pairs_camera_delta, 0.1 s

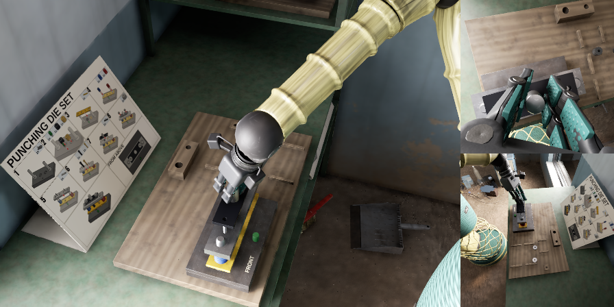R -1 72 1128, -23 45 86, 75 -49 45, 24. Camera 1080, -1 -69 -72

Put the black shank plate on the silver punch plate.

position x=+0 y=+3 z=+2 rotation rx=-0.4 ry=+0.3 rz=+0.3 grip=-11
